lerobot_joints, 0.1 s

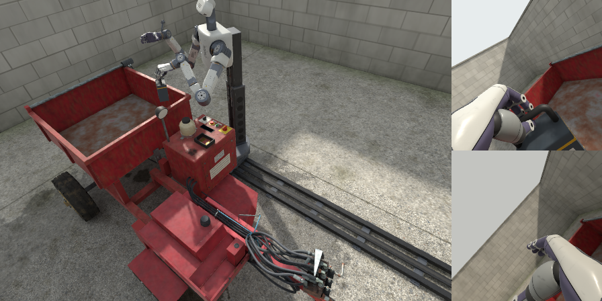R joints 14 25 25 134 -103 58 -113, 474 -231 1346, 30 95 9, 93 -31 19, 96, tips 15 -12 123, 21 106 124, 4 106 125, -13 107 122, -28 104 102. L joints 47 31 -52 136 8 -90 57, 512 54 1164, 48 -15 -87, -86 15 -50, 0, tips 18 -40 123, 26 -55 124, 5 -51 124, -12 -51 121, -27 -56 109. Torso joints 809. Base. Camera 720 1886 2092, -25 -68 -69, -91 40 -6
{"right_j1.pos": 13.8, "right_j2.pos": 24.8, "right_j3.pos": 25.1, "right_j4.pos": 133.9, "right_j5.pos": -103.3, "right_j6.pos": 57.7, "right_j7.pos": -113.4, "right_grip.pos": 100, "right_thumb_x.pos": 14.9, "right_thumb_y.pos": -12.0, "right_thumb_z.pos": 123.1, "right_index_x.pos": 21.1, "right_index_y.pos": 105.6, "right_index_z.pos": 124.2, "right_middle_x.pos": 3.9, "right_middle_y.pos": 106.3, "right_middle_z.pos": 125.3, "right_ring_x.pos": -12.6, "right_ring_y.pos": 106.7, "right_ring_z.pos": 121.6, "right_little_x.pos": -28.1, "right_little_y.pos": 104.4, "right_little_z.pos": 102.2, "left_j1.pos": 46.7, "left_j2.pos": 30.6, "left_j3.pos": -51.9, "left_j4.pos": 136.0, "left_j5.pos": 8.0, "left_j6.pos": -90.0, "left_j7.pos": 57.1, "left_grip.pos": 0, "left_thumb_x.pos": 17.7, "left_thumb_y.pos": -39.9, "left_thumb_z.pos": 123.2, "left_index_x.pos": 26.1, "left_index_y.pos": -54.6, "left_index_z.pos": 124.4, "left_middle_x.pos": 4.7, "left_middle_y.pos": -50.6, "left_middle_z.pos": 123.6, "left_ring_x.pos": -11.7, "left_ring_y.pos": -50.9, "left_ring_z.pos": 121.3, "left_little_x.pos": -27.3, "left_little_y.pos": -55.8, "left_little_z.pos": 109.4, "t1.pos": 809.1, "forward.pos": 0.0, "left.pos": 0.0, "turn_left.pos": 0.0}

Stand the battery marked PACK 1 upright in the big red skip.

{"right_j1.pos": 13.7, "right_j2.pos": 24.7, "right_j3.pos": 25.1, "right_j4.pos": 134.4, "right_j5.pos": -103.5, "right_j6.pos": 57.7, "right_j7.pos": -113.1, "right_grip.pos": 100, "right_thumb_x.pos": 14.9, "right_thumb_y.pos": -12.0, "right_thumb_z.pos": 123.1, "right_index_x.pos": 21.1, "right_index_y.pos": 105.6, "right_index_z.pos": 124.3, "right_middle_x.pos": 3.9, "right_middle_y.pos": 106.3, "right_middle_z.pos": 125.3, "right_ring_x.pos": -12.6, "right_ring_y.pos": 106.7, "right_ring_z.pos": 121.6, "right_little_x.pos": -28.1, "right_little_y.pos": 104.3, "right_little_z.pos": 102.2, "left_j1.pos": 46.9, "left_j2.pos": 30.8, "left_j3.pos": -51.4, "left_j4.pos": 136.9, "left_j5.pos": 8.6, "left_j6.pos": -90.7, "left_j7.pos": 57.0, "left_grip.pos": 0, "left_thumb_x.pos": 19.9, "left_thumb_y.pos": -71.5, "left_thumb_z.pos": 106.1, "left_index_x.pos": 20.0, "left_index_y.pos": -38.1, "left_index_z.pos": 116.9, "left_middle_x.pos": 4.5, "left_middle_y.pos": -45.9, "left_middle_z.pos": 120.5, "left_ring_x.pos": -11.4, "left_ring_y.pos": -48.0, "left_ring_z.pos": 119.9, "left_little_x.pos": -26.9, "left_little_y.pos": -54.1, "left_little_z.pos": 108.9, "t1.pos": 809.6, "forward.pos": 8.1, "left.pos": -17.8, "turn_left.pos": -6.0}
